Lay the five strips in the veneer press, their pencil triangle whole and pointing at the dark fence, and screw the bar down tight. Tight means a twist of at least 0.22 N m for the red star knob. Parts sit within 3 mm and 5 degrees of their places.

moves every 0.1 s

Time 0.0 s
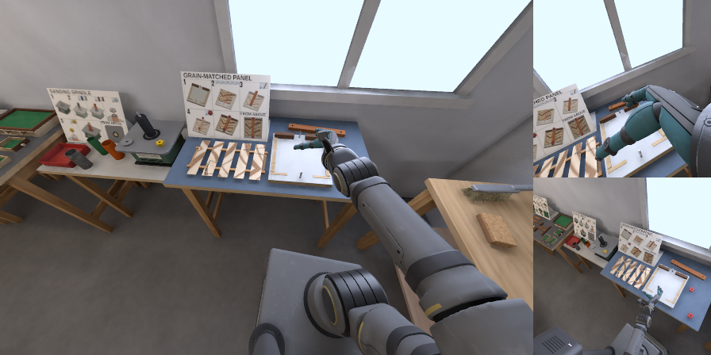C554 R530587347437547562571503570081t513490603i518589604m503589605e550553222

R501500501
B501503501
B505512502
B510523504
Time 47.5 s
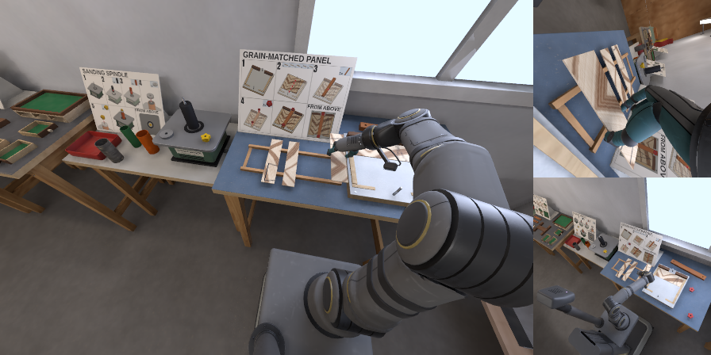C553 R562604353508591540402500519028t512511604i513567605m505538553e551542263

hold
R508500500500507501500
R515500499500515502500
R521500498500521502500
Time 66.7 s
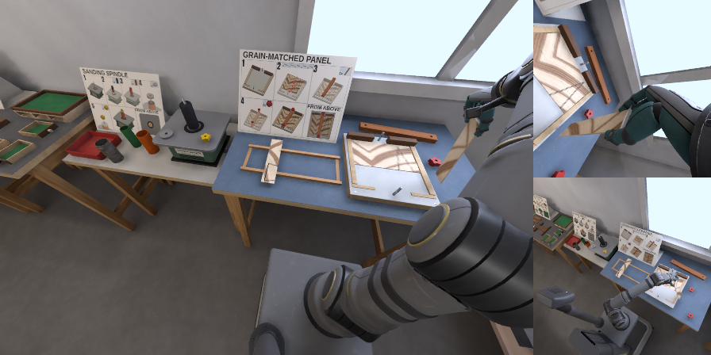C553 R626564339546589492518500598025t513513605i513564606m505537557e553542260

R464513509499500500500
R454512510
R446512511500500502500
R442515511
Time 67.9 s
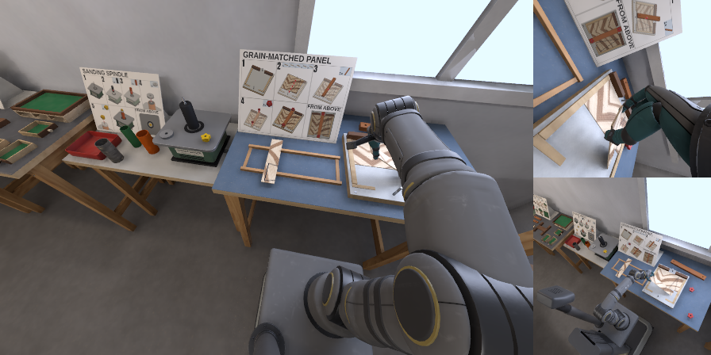C553 R583592346540591492518500598024t513513605i513564606m505537557e544542249

R499552500
R500537499
R500521500
hold
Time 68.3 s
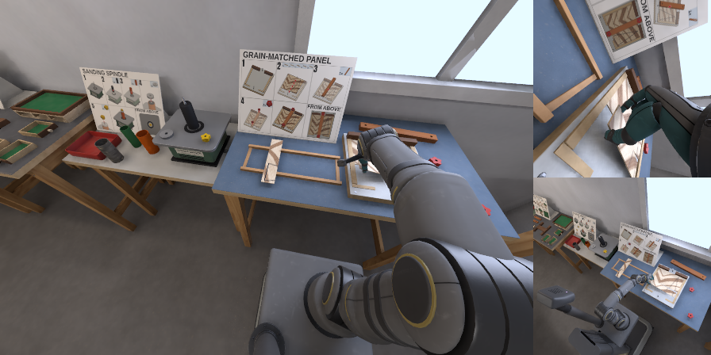C553 R582609346538592493518500598024t513513605i513564606m505537557e544541251

R501503500
hold
hold
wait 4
R501505501503500500500t500508499i501492499
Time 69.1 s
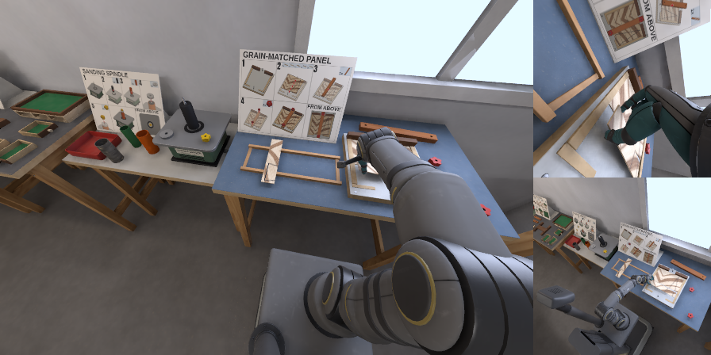C553 R583610346537592493518500598024t513513605i513564606m505537557e544541251

R501510500505500500500t500509499m500500498
R502512500
R503511499t500508499m500500498
R503508500
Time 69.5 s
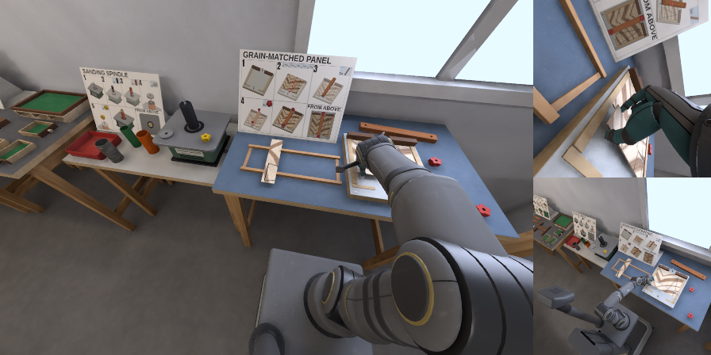C553 R583613346537593497518496598024t513514605i513564606m505537555e544541251

R503506500t500506499i500495499
R502504500t500502500i500498500
Rt500499500i500501500m500500501
Ri500501500
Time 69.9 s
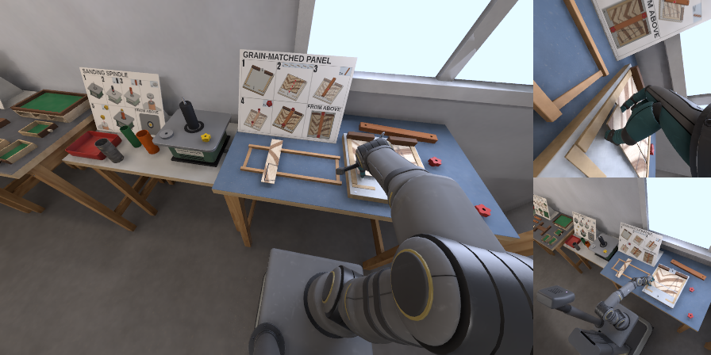C553 R584615346537593497518496598025t513513605i513565606m505537555e544541252

Rt500498500i500502500
Rt500497500i500502500
Rt500495500i500505500m500500501
Rm500500503
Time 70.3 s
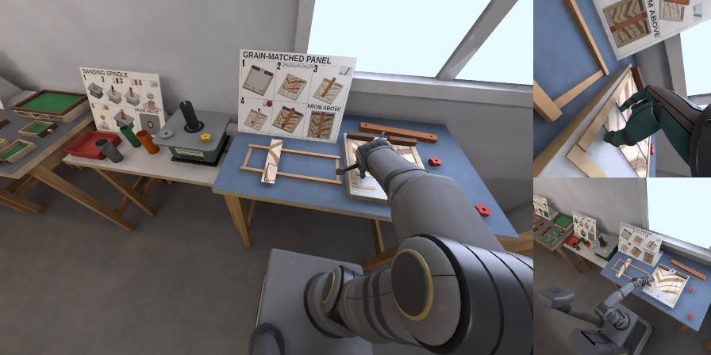C553 R584615346537593497518496598030t513510605i513568606m505537556e544541252

Ri500503500m500500505
Rt500499500m500500505
R502499500501500499500
R510494499502500499500m500500502
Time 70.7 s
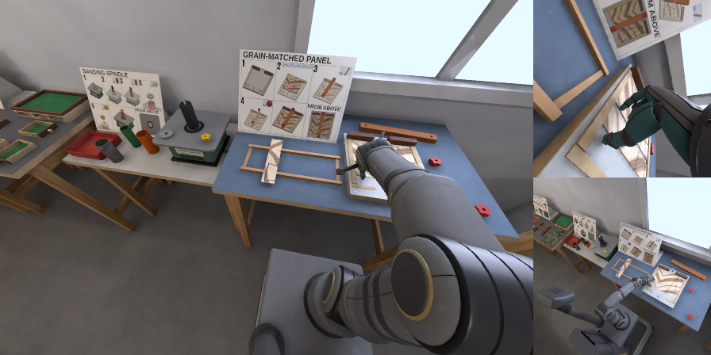C553 R584615346538593497518495598033t513508605i513571606m505537561e544541252

R522489496504500499500
R539489493507500499500
R551493490509500499500
R554501489509500499500
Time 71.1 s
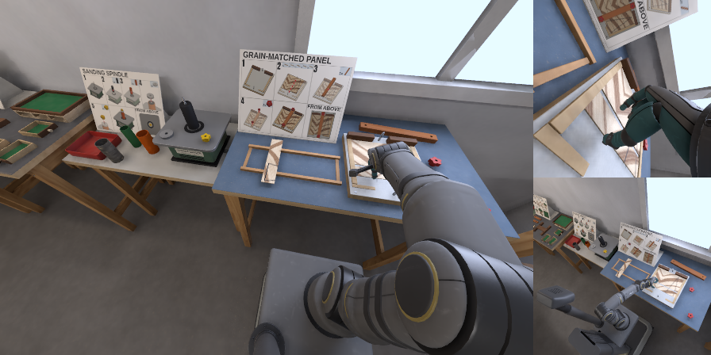C553 R594612345538592503518489598034t513508605i513571606m505537562e545541250

R547508491
R533508499504500499500
R519505507
R509502512
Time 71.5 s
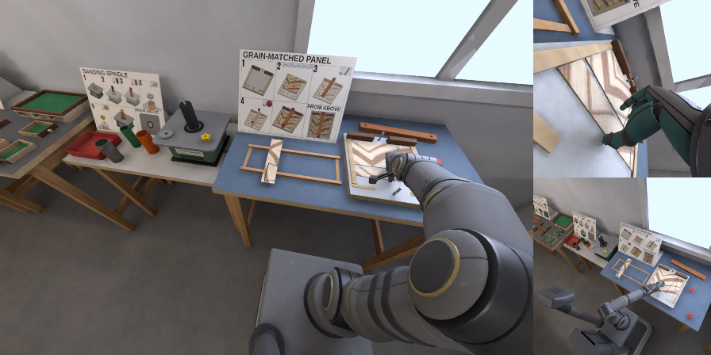C553 R606614344539592509518483597034t512508605i513571606m505537562e549541253

R505501513
R503501510
Rt501501500
R501501503t501502500
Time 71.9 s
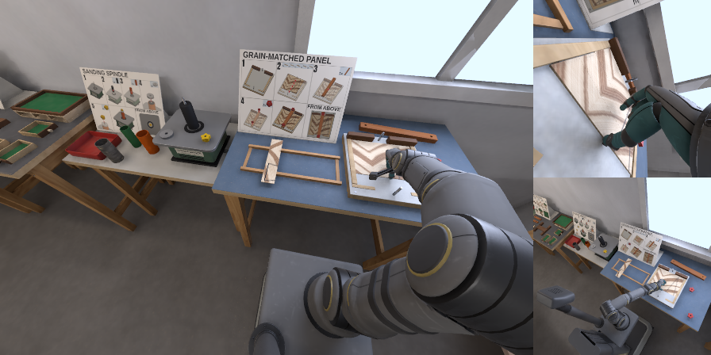C553 R607614347539592509518483597035t512506605i513571606m505537562e550541256

hold
hold
Rt502503500
R500494499501501500500t502499500i500503500
R500482496502503501500
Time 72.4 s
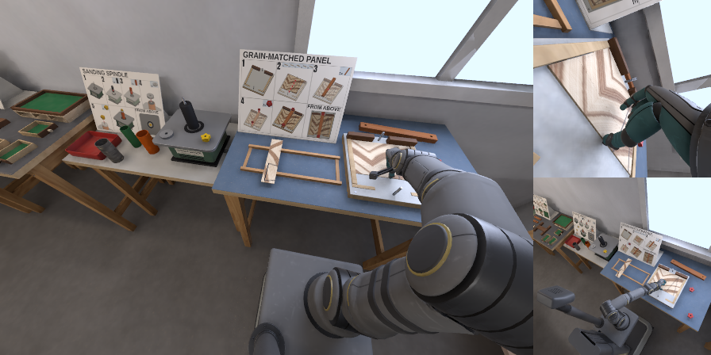C553 R607613347539592509518483597035t513507605i513572606m505537562e550541256

R498470496503508503500t502498500
R496461497506514506500t500498500
R488463503508518508500
R475472511509520509500t499499500
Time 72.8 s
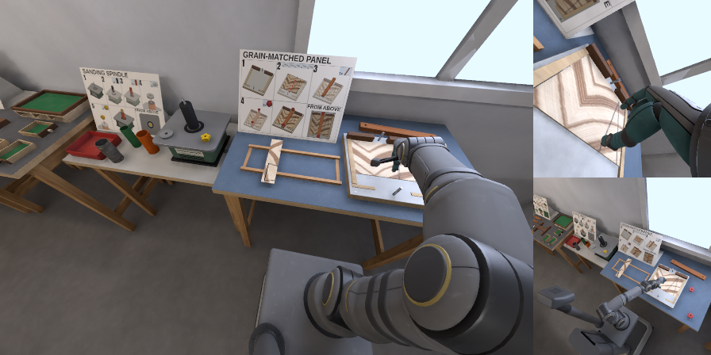C553 R604602346534593510534478592038t513505605i513573606m505537562e547541251

R462483518509521510500
R452492523509522510500
R446497526510522510500
R443500527510522510500
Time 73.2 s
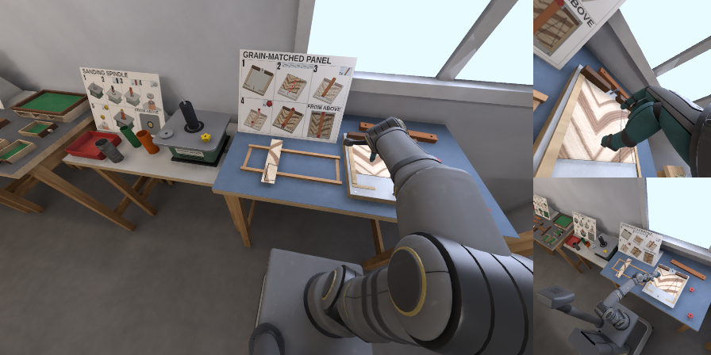C553 R591599353527596511554475580038t513504605i513573606m505537562e543541252

R442500526511522510500
R441500523511522510500
R441501519510522510500
R440501515510522510500
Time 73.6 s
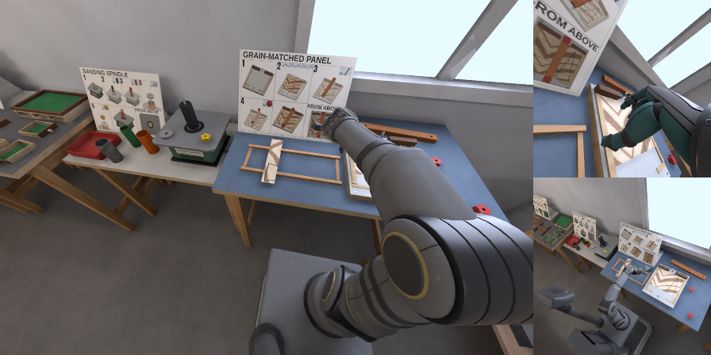C553 R569599361519597517577474558038t513504605i513573606m505537562e545541258

R440501510510522510500
R439501506510522510500
R438501501510521510500
R438501498510521510500
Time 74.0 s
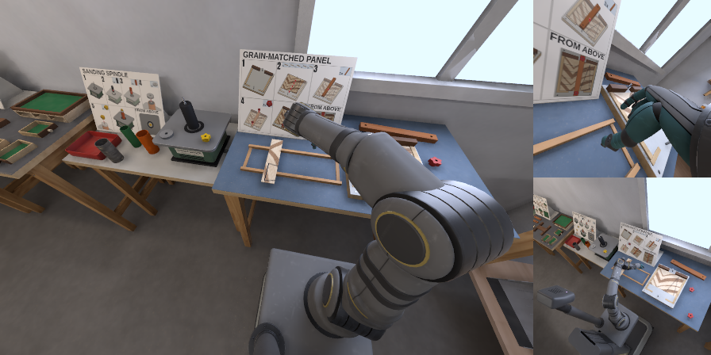C553 R548599363513596524591479534038t513504605i513573606m505537562e546543267

R438501494510521510500
R437501491509522510500
R438503489509521510500
R440505489509521510500
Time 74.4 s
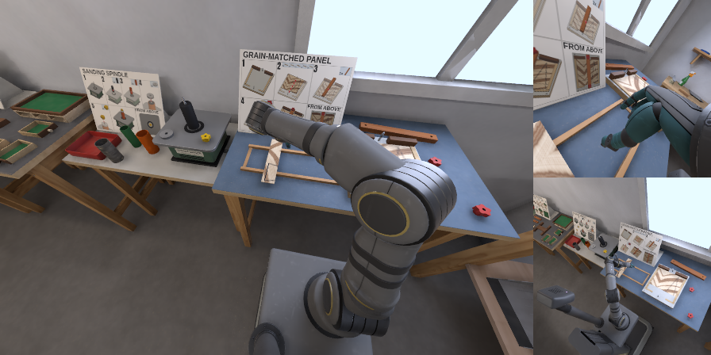C553 R524603362510594532599487508038t513504605i513573606m505537562e541549279

R445509491508519509500
R452515493508518508500
R461523496507516507500
R470530498506513507500
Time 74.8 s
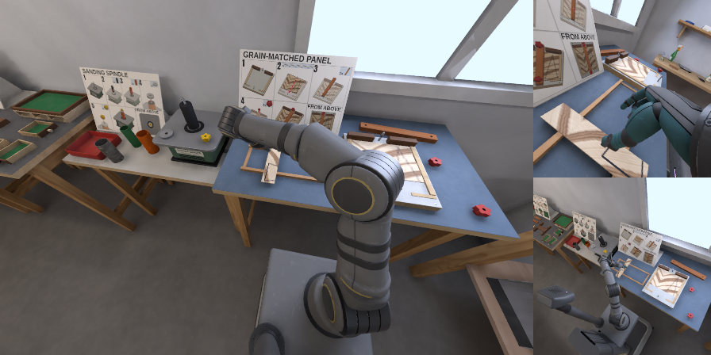C553 R509608360508592539599496487038t513504605i513573606m505537562e535554289

R480531500504510505500
R490527500
R496518500
hold
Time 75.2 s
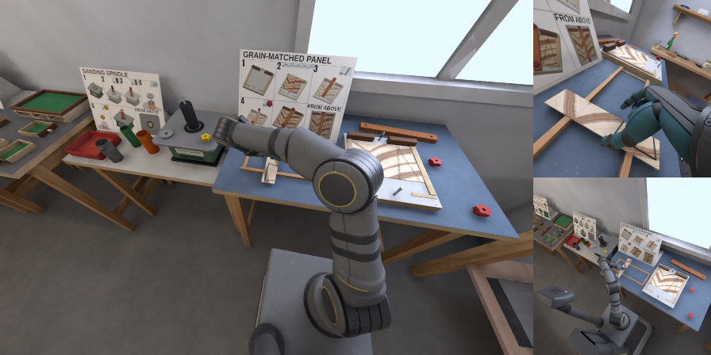C553 R507618357508591541598500481038t513504605i513573606m505537562e535559291

hold
hold
hold
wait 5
R501506499501500501500
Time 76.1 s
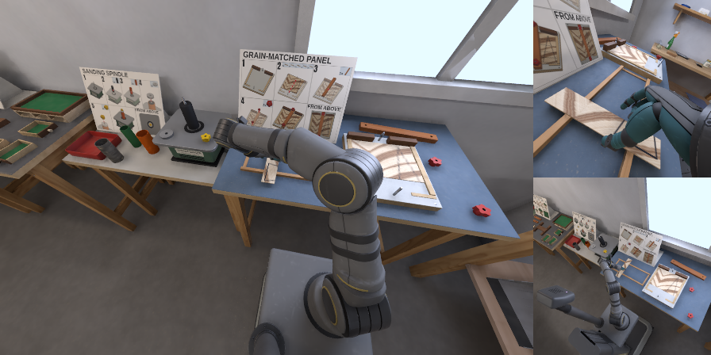C553 R505617360508591541598500481038t513504605i513573606m505537562e532558294

R502511499
R502515499
R501514499
R501510500
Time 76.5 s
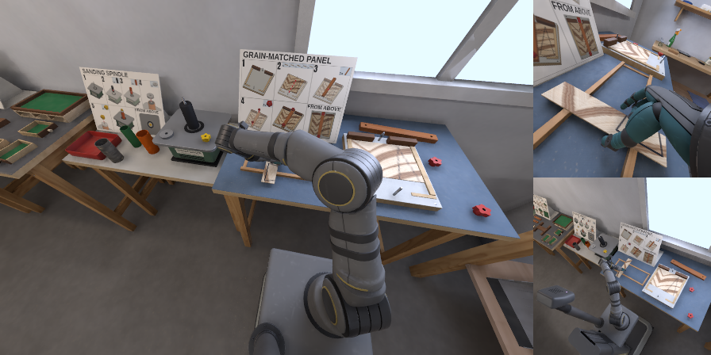C553 R505622360508591541598501481038t513504605i513573606m505537562e532558294

R501506500
hold
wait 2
Rt500501500i500501500
Rt500505500i500496500
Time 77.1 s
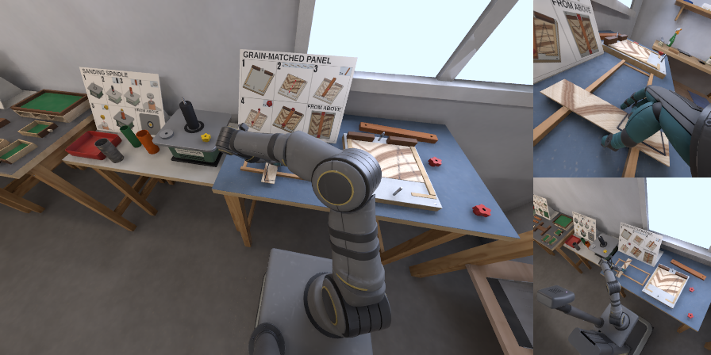C553 R505623360507591541598501481038t513505605i513574606m505537562e532559294

Rt500502500i500499500
Rt500502500i500499500
Rt500508500i500493500m500500499
Rt500501500i500499500m500500501
Rt500507500i500493500m500500499
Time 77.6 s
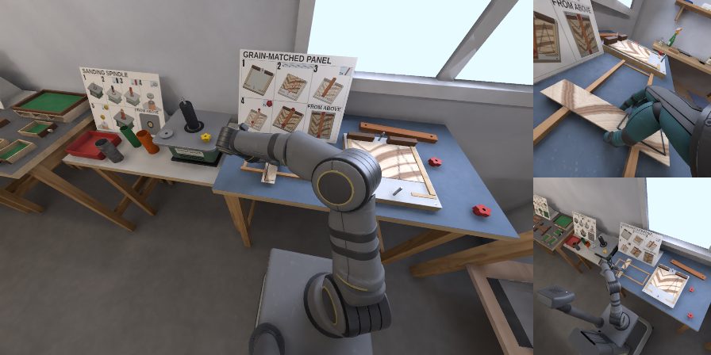C553 R505623360507591541598501481029t513511605i513568606m505537562e532559294

Rt500497500i500502500m500500501
Rt500504500i500495500
Ri500496499
Rt501510499i501490499m500500498
Rt501516497i502485497
Rt501516497i502485497m500500497
Rt500518497i501483497m500500497
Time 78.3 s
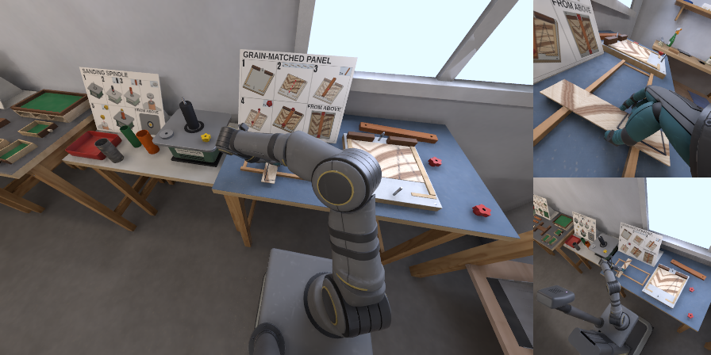C553 R505623360507591541598501481026t513513604i513566605m505537560e532559294

R501496500t501517497i501483497
R502491500m500500497
R504483500
R507474500
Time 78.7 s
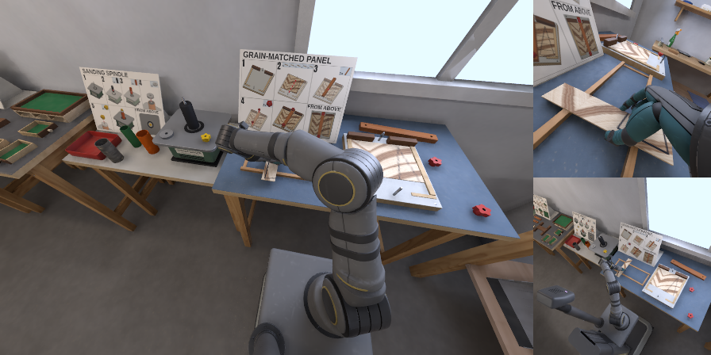C553 R505620360507591541598501481026t513513604i513566605m505537557e532558293

R510467499m500500498
R512462499
R511466499
Rm500500498
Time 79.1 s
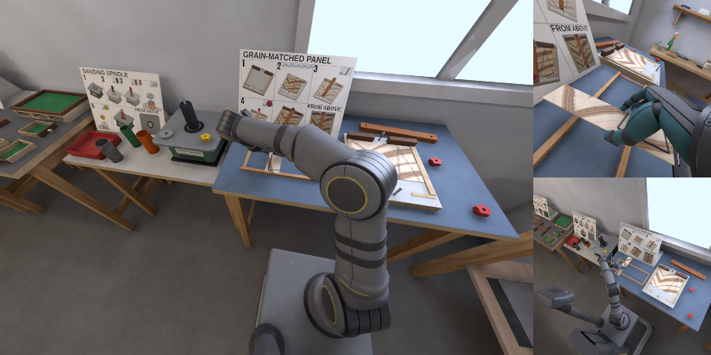C553 R508609360507591541598501481026t513513604i513566605m505537555e534555289

R504490500
hold
Rm500501499
R501499500
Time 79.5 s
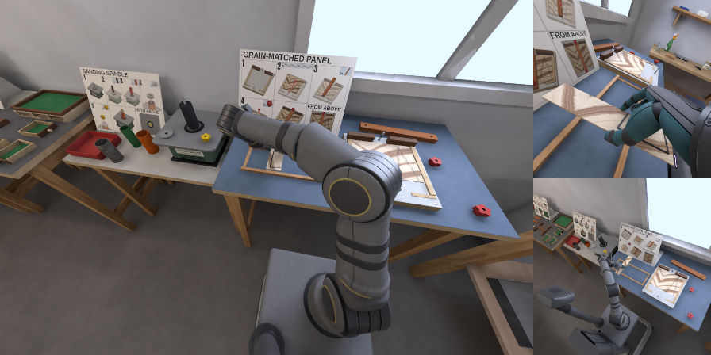C553 R509607360507591541598501481026t513513604i513566605m505537554e534554288

R503499500500499499500
R514495500501492499500
R526490501501484500500
R536486500501478500500
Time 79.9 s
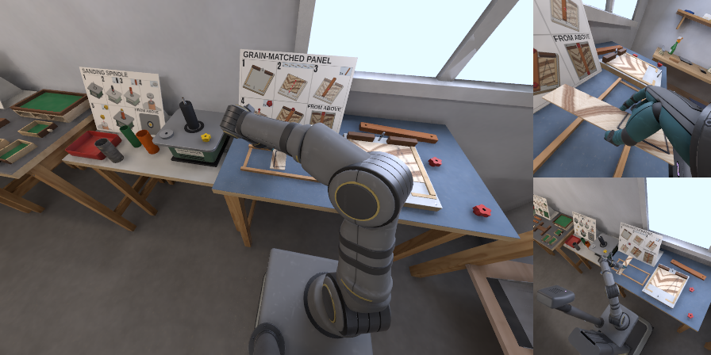C554 R514607357505590542599500489027t513513604i513566605m505538553e539553282

R540485500500476500500
R541485500500475499500
R541485501500475499500
R541485501501475499500
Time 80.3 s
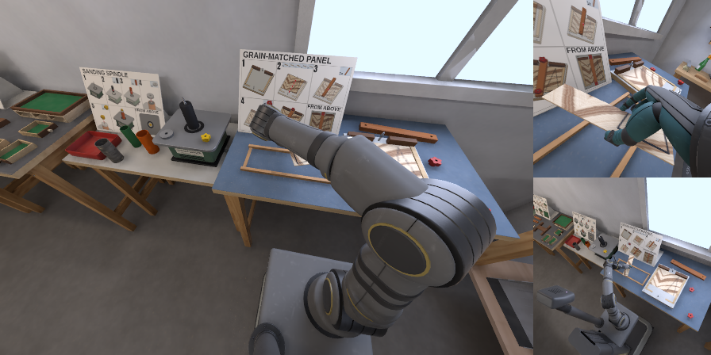C553 R527598358493590542599500517026t513513604i513566605m505538553e543542265

R541485501501475500500
R541485501501475500500
R541485502500475500500
R541485502501475500500
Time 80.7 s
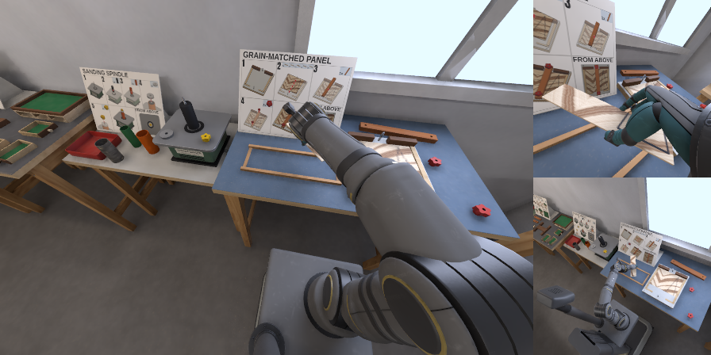C553 R540594359481590539590500544026t513513604i513566605m505538553e542541251

R542485502501475499500
R543486500501475499500
R543488498501476499500
R545492495501477499500
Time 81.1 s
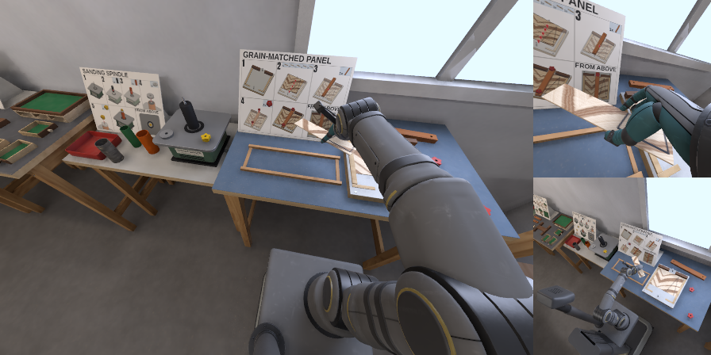C553 R553589359471590532574500567026t513513604i513566605m505538553e544542246

R547495491502478499500
R549500487502480499500
R550503483501481499500
R552508479501482499500
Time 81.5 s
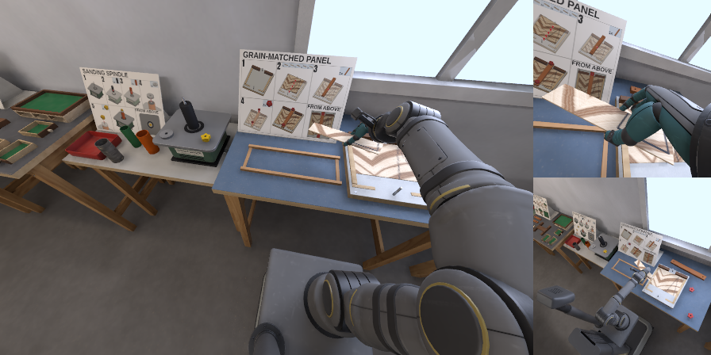C553 R566588355465590527558498581026t513513604i513566605m505538553e549542245

R554512475500483499500
R556515471501485499500
R558518468501486499500
R558520466501487499500
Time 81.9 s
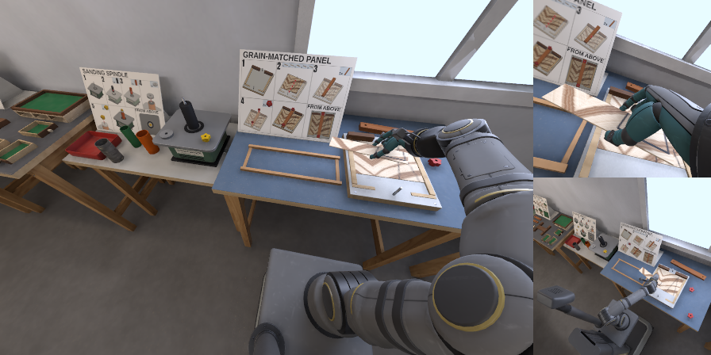C553 R586593345461590520541497591026t513513604i513566605m505538553e553542247

R557521466501487499500
R552524470501488499500
R546527475501489499500
R537531482500490499500
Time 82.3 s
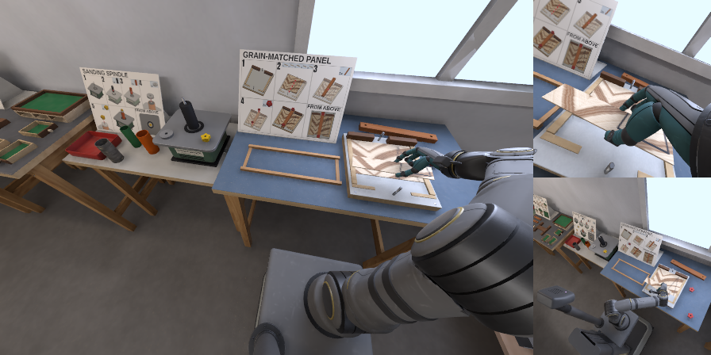C553 R604601335459590515528496596026t513513604i513566605m505538553e554542261

R528534488500491499500
R517531493
R509524497
R503514499
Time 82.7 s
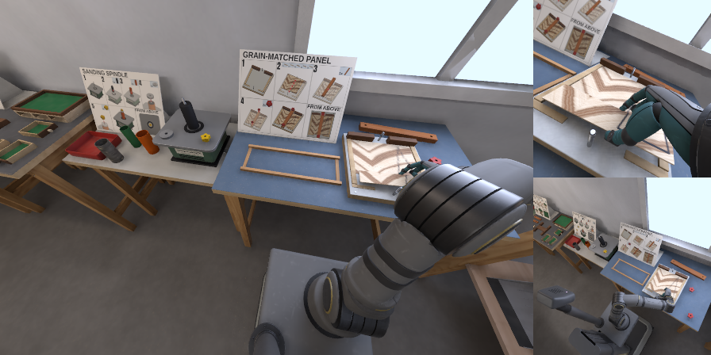C553 R611618330459590513521496598026t513513604i513566605m505538553e558553274

hold
hold
hold
hold
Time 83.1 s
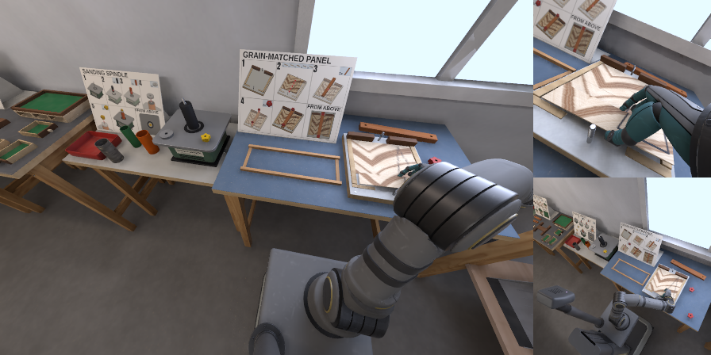C553 R611613331459590512520496598026t513513604i513566605m505538553e558546276

R500499500500499500500
hold
hold
hold
R499502501
